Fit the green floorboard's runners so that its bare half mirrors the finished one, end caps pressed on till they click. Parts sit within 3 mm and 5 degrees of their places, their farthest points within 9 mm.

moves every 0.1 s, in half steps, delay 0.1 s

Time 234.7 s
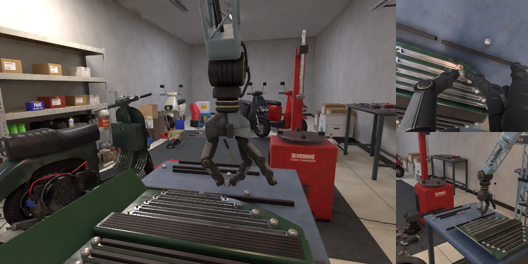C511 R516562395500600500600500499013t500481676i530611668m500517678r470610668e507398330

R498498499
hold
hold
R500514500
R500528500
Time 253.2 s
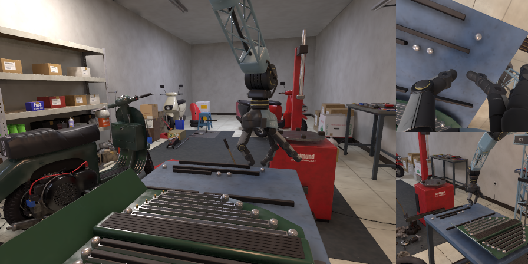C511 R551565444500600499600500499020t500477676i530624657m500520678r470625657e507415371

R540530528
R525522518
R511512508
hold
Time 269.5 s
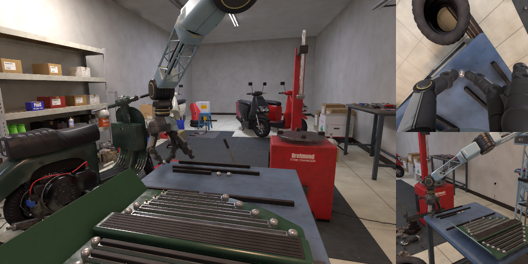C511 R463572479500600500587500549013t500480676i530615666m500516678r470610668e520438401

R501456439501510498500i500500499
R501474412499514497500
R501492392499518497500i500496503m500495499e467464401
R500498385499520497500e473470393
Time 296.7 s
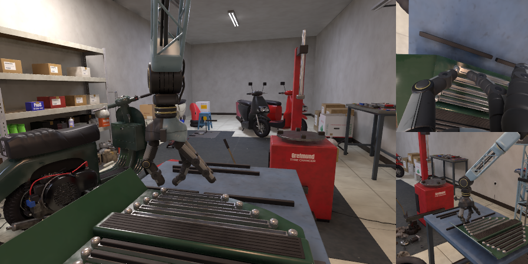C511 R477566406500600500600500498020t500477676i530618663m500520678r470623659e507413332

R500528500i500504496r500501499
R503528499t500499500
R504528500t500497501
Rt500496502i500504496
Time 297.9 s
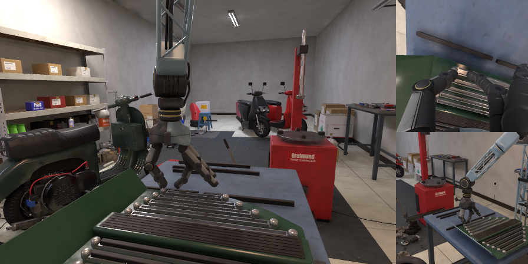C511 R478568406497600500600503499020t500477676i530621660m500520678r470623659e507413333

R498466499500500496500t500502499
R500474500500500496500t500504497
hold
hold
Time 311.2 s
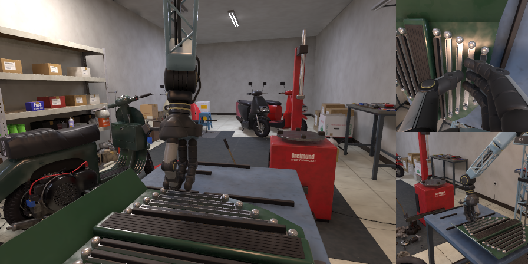C511 R483563396493596475527526593004t500492672i530512678m500519678r470512678e506409339

R520502619r500501500e499526588
R519500619e502524590
R520500619e506526591
R520500619e510524587
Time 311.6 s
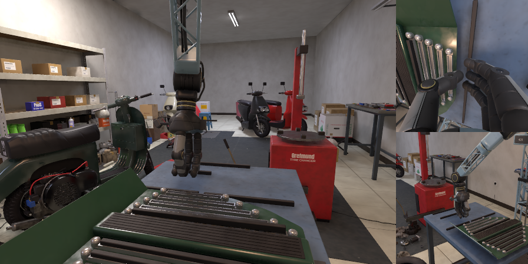C511 R487563419494596474527526593004t500492672i530512678m500519678r470513678e505414357

R520500619e514526589
R519502617e517526591
R519500619e522524595
R519500619e526526591
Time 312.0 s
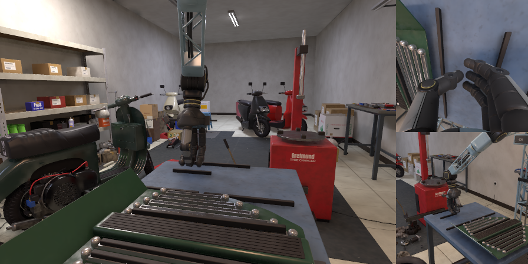C511 R491563443494596474527526593004t500492672i530512678m500519678r470513678e508419376

R520500619e532528594
R519502617e536530594
R519510617e544534596
R517520609e550542590
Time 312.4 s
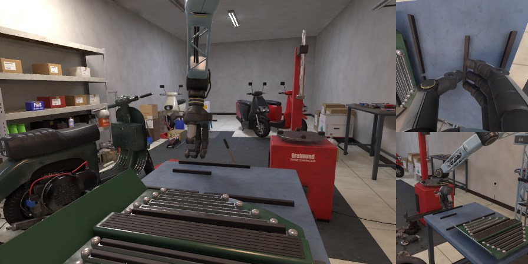C511 R494563467494596474527527593004t500492672i530512678m500519678r470513678e514425395

R515530592e552546582
R513534570e548544567
R509532548
R503522529
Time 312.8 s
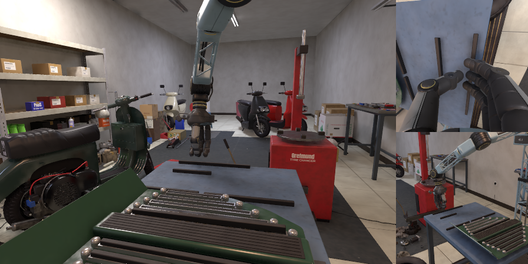C511 R498569486494596474527527593004t500492672i530512678m500519678r470513678e524434412

R501512512
hold
hold
R500500500502500501500
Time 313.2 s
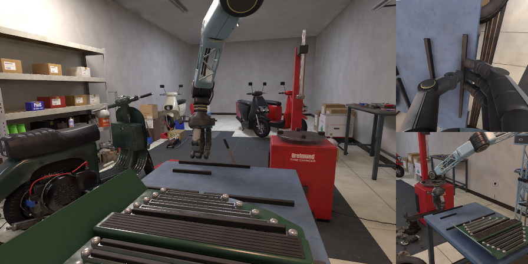C511 R498572489494596474527527593004t500492672i530512678m500519678r470513678e528438417

hold
hold
Rt500496503
hold
Rt500496503
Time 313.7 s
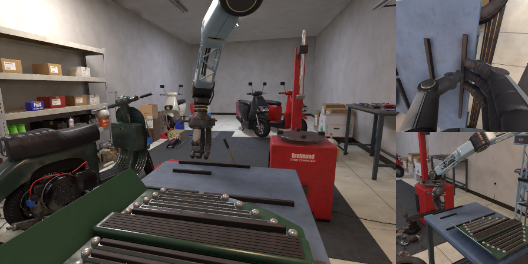C511 R498572490493597475527526593004t500491673i530512678m500519678r470513678e528437416

hold
hold
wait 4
R500508500
R497514501
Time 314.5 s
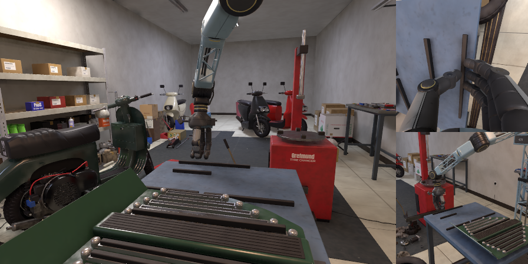C511 R498572490493597475527526593008t500487676i530512678m500519678r470513678e528437416

R499520502
R497518501
R500518500
R498514499
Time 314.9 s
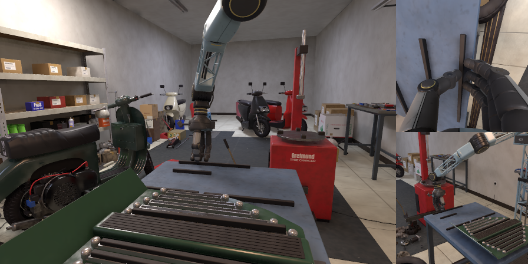C511 R498576490493597475527526593008t500487676i530512678m500519678r470513678e530440418

hold
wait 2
Rt500502499i500488495r500487494
Rt500520488
Ri500489495r500488494
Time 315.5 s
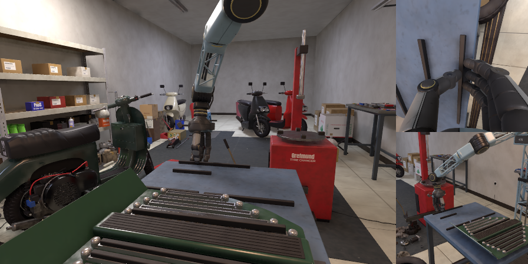C511 R498576490493597475526526593008t500488675i530511677m500519678r470511677e531441418

Ri500488494r500488494
Ri500488494r500488494
hold
hold
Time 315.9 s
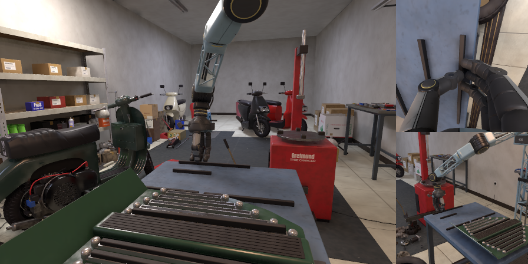C511 R498576490493597475526526593003t500492673i530506675m500519678r470506674e531441418

Rt500516491
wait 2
R500496500
R498484499
R497464496e479474484
R498448490e468462474
R496442473e459452462
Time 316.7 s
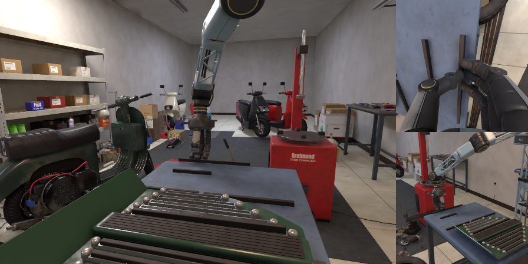C511 R497572490493597475527526593003t500492673i530506675m500519678r470506674e529439417

R496450457e457450450
R489466431e452456432
R489482410e453464418
R487494393e455470415
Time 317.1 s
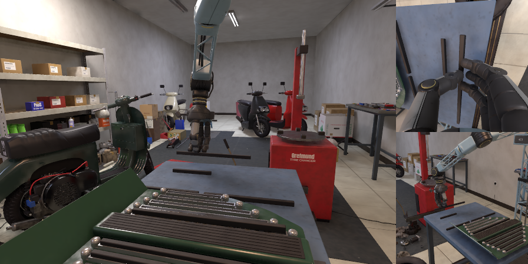C511 R496564479492597475527526593003t500492673i530506675m500519678r470506674e520429407

R487498389e460470413
R488500387e465474409
R486500386e469474409
R486500386e474476413
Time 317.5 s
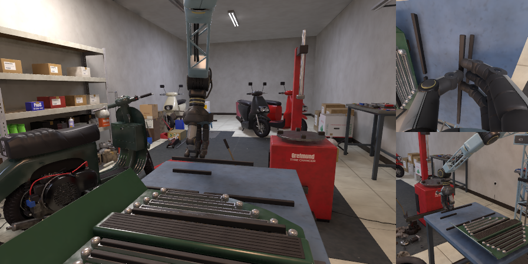C511 R494563457492597475527526593003t500492673i530506675m500519678r470506674e512423389

R485498388e477476411
R487498389e482476411
R488500387e485476413
R485498388e490476413
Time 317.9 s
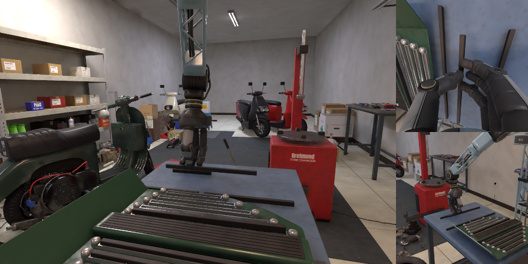C511 R491563435493597475527526593003t500492673i530506675m500519678r470506674e507417371

R488500387e492478417
R485498388e496476414
R487500389498498499500e499478416
R486500390e502480420
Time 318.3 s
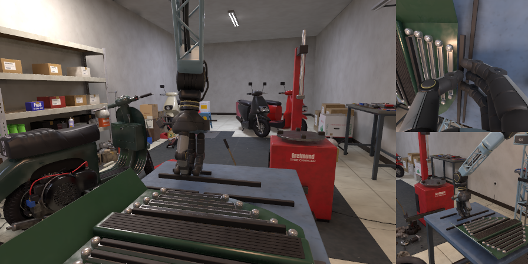C511 R488563412493597475526526593003t500492673i530506675m500519678r470506674e505412353

R487500396e504478429
R489504410e505484439
R490506429e506492451
R495510450e505500464
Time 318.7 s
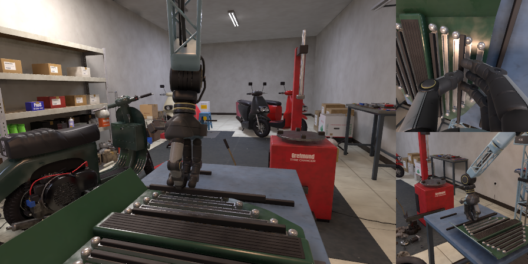C511 R486563393493597475526526593003t500492673i530506675m500519678r470506674e506408338

R496510469
R499506486
hold
hold
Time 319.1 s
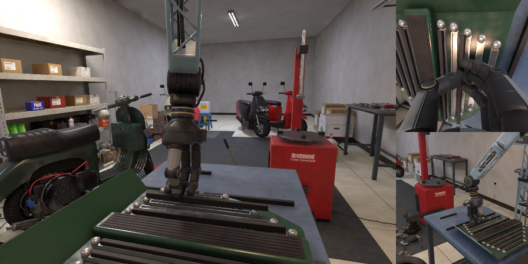C511 R485565387493597475526526593003t500492673i530506675m500519678r470506674e507409333

R495500488
R492500477498500499500t500513493
R488502467499502497500
R489504469
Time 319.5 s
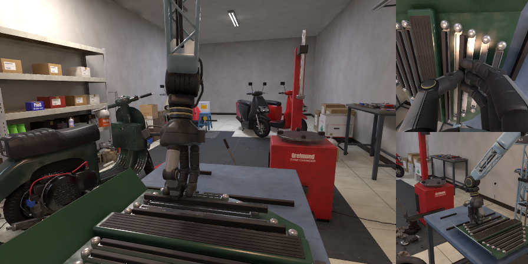C511 R484565384494596474526527593003t500492673i530506675m500519678r470506674e507408332

R493508478
R498510492e503514490
R500512500e502516496
R499512502
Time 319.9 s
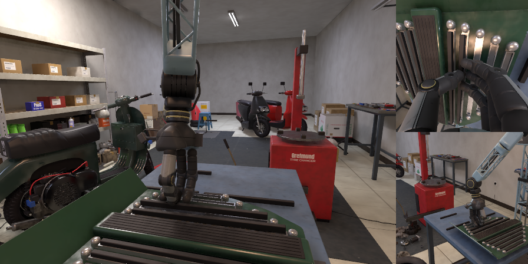C511 R483567380494597475527526593003t500492673i530505675m500519678r470505674e507409330

R502510501
R502506501501500503500
hold
R500502500
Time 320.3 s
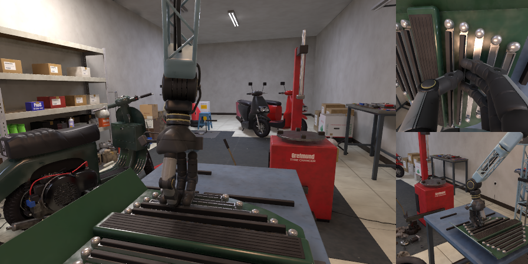C511 R483569380493597475527526593004t500492673i530505675m500519678r470505674e507411330

hold
hold
hold
Rt500501500i500508503r500508503
Rt500501500
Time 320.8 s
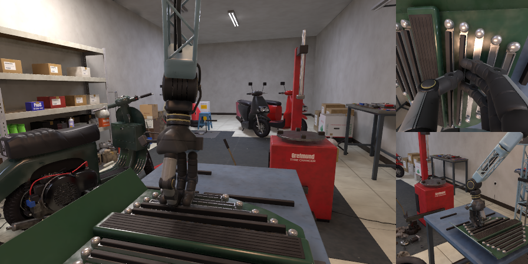C511 R483569380493597475527526593004t500492673i530505675m500519678r470505674e507411330

Rt500499500
Rt500499500i500507503r500508503
Ri500501501r500502501
Ri500499500r500499500
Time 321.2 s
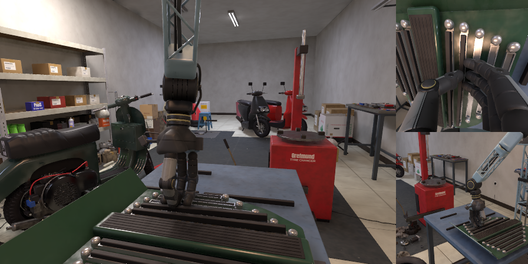C511 R483569380493597475527526593003t500492673i530513678m500519678r470513677e507411330

hold
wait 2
R502490501r500499500
R505480503
R518474512
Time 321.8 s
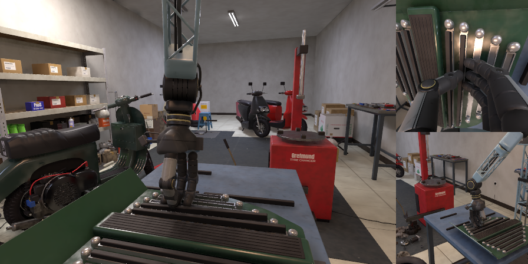C511 R483568380493597475527526593004t500492673i530512678m500519678r470512677e507410330

R538478527
R562484544r500501501e496494520
R582492559e495504531
R595498564e495514540
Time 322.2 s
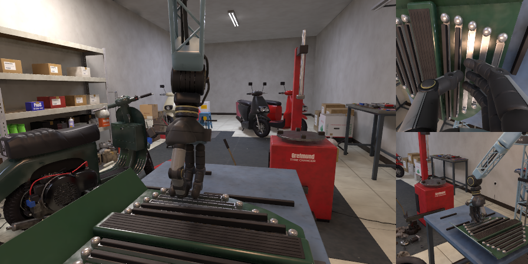C511 R489564385493597475527526593004t500492673i530512678m500519678r470512677e507406332

R597502565500498500500e494518549
R597510565e496528550
R593518563e498536555
R580528554e500540552
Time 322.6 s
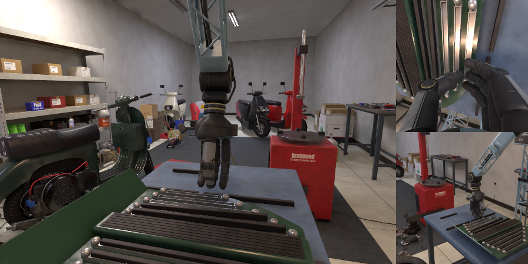C511 R508564398493597475526526593004t500492673i530512678m500519678r470513678e506410340

R561530544e502538544
R541530529e504538531
R525522518
R512512507
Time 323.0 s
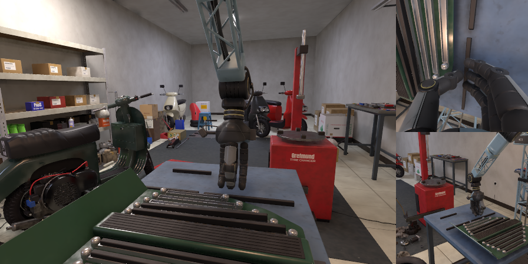C511 R522570407493596475526526593004t500492673i530512678m500519678r470513678e506418349

hold
R500500500
hold
hold
Rt500496503
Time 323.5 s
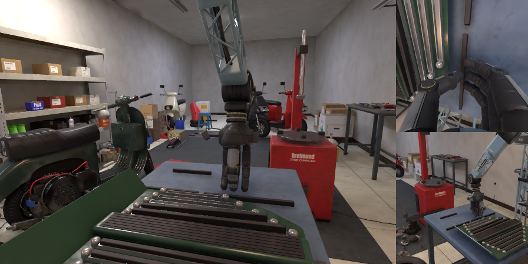C511 R523572408493597475526526593004t500492673i530512678m500519678r470513678e506419351

hold
Rt500496503
hold
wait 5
R497506501
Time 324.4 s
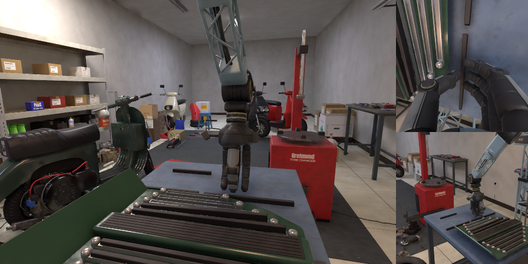C511 R523571408493597475526526593008t500487676i530512678m500519678r470513678e506419351

R497514501
R497520501
R500520500
R500518500
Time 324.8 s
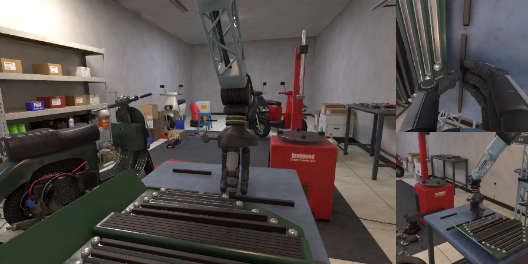C511 R523574408493597475526526593008t500487676i530512678m500519678r470513678e506421351

R500514500
R500508500
hold
Rt500499501
hold
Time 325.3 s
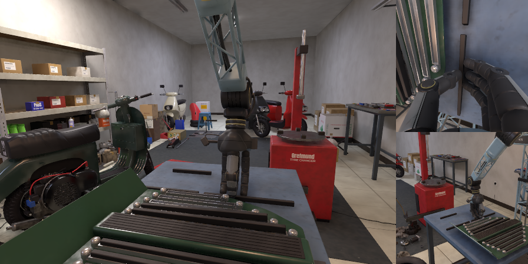C511 R523576408493597475526526593008t500487676i530512678m500519678r470513678e507423352

Rt500498501
Rt500504499i500488495r500488495
Rt500520488
Ri500489495r500489495
Ri500488494r500488494
Ri500488494r500488494
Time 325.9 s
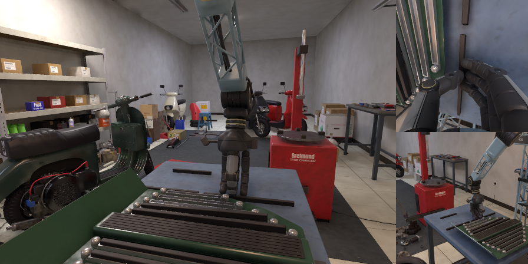C511 R523576408493597475526526593003t500493673i530506675m500519678r470506675e507423352

hold
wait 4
R500494500e500500496
R500482500e498490495
R495464497e496474486
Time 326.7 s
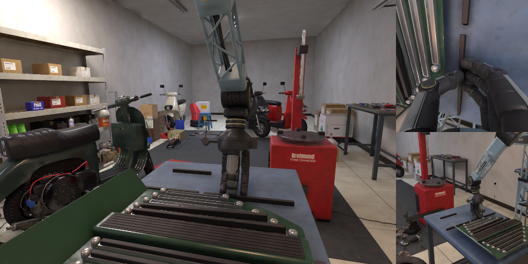C511 R523576408493597475526526593003t500492673i530506675m500519678r470506675e507423352

R488452493e494460486
R473450488e494456477
R455456483e496460473
R432472471e498466470
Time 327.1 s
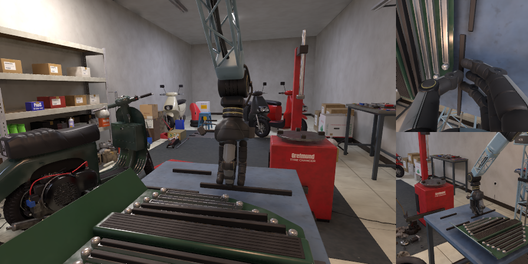C511 R519567407493597475526526593003t500492673i530506675m500519678r470506675e506416349

R416486462e500474466
R409496458e502486467
R410498461e502488471
R421500465e502496474
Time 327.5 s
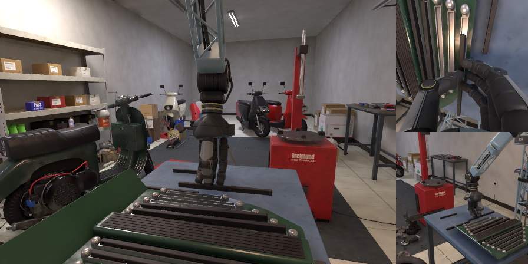C511 R503564399493597475526526593003t500492673i530506675m500519678r470506675e505410342

R435502472
R457504479
R471504487
hold
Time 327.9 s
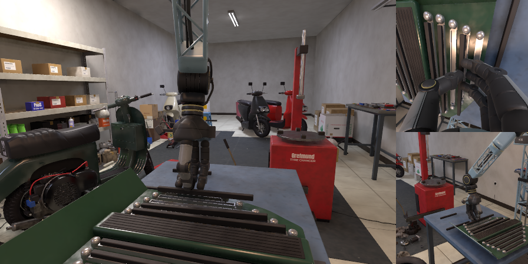C511 R491565394494597475526526593003t500492673i530506675m500519678r470506675e506409338

R496500500
hold
R500500500
hold
R498500495t500512493
R495500484
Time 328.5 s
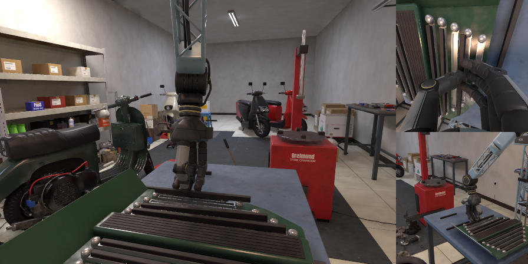C511 R490565394493597475526526593003t500492673i530506675m500519678r470506675e506409338

R492502473499500497500
R490504468e504504475
R489506474499500497500
R494510486
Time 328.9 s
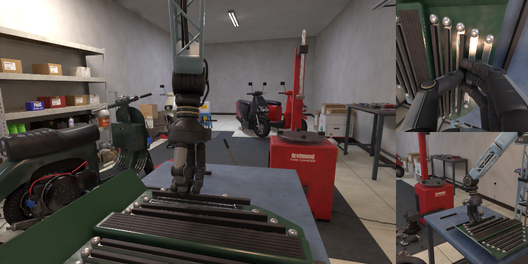C511 R488565389494597475526526593004t500492673i530505675m500519678r470505675e506409335

R499512497
R502514501
R500510500499500502500
R501508498500500504500
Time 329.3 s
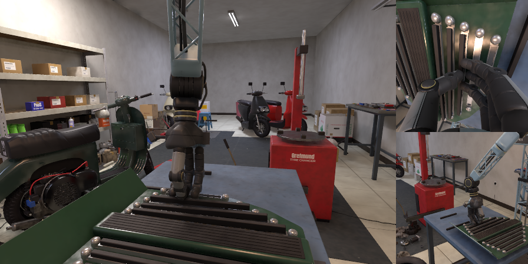C511 R488568388495597475526526593004t500492673i530505675m500519678r470505675e507411334

hold
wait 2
R500502500
hold
hold
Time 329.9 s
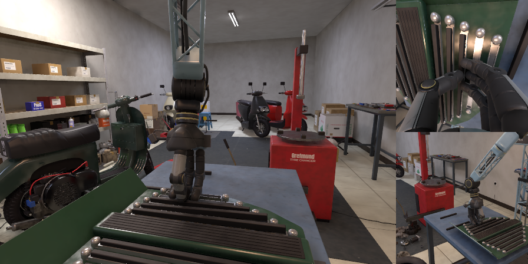C511 R488569387493596475526526593004t500491673i530505675m500519678r470505675e507412334

Rt500501500i500508503r500508503
Rt500501500
Rt500500501
Rt500499500i500508503r500508503
Ri500502501r500502501
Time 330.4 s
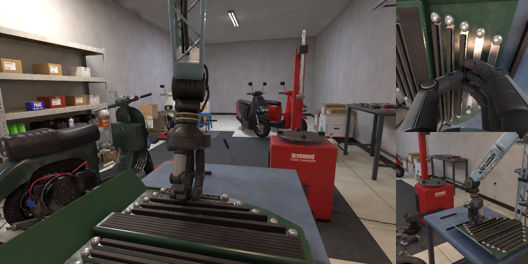C511 R488569387493596474526527593003t500492673i530511677m500519678r470511677e507412334

Rt500499500i500499500r500499500
Rt500501500
R500502500t500501500
Rt500500501
Rt500499500
Rt500499500
Rt500499500
Rt500501500
R500498500t500501500
R500490500t500500501
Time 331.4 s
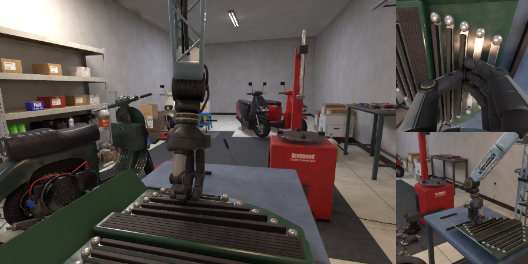C511 R488569387493596474526527593004t500491672i530512678m500519678r470512678e507412335

R496482507t500499500
R491476518t500499500
R482480538t500500499e496496525
R470486561e495510538
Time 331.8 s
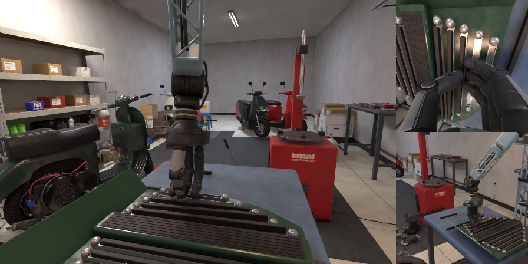C511 R487566389493596475526526593004t500491673i530512678m500519678r470512678e506409335

R460494580e495522556
R455498594e496526571
R454506595e499530579
R454514591502498501500e503538576
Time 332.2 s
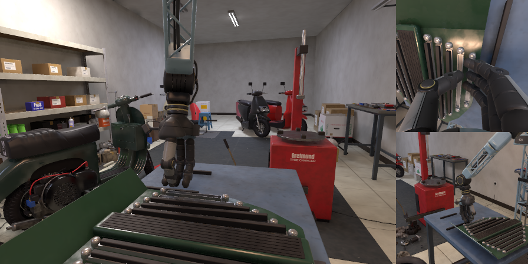C511 R480564403493596474526526593004t500492672i530512678m500519678r470512678e505413345

R460524579e505544571
R467528562e508544558
R478528545e508540545
R486522531e507530529
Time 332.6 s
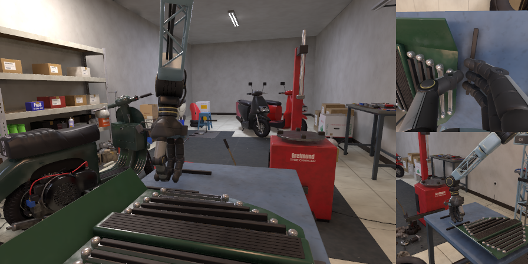C511 R471568419494597475525526593004t500492672i530512678m500519678r470512678e506421360

R492512516
R497508505
R500502500
hold
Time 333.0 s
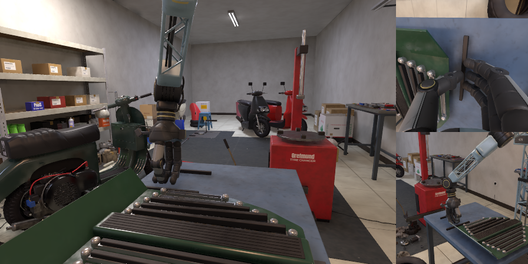C511 R469572423494597475525526593004t500492672i530512678m500519678r470512678e508425364

hold
Rt500496504
hold
hold
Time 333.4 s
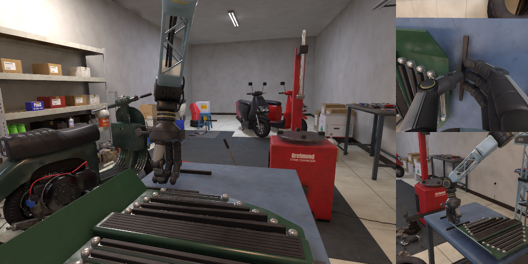C511 R469571423493597475525526593005t500490673i530512678m500519678r470512678e507425364

hold
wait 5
R502508501500502500500
R504514502500504500500
R504520502
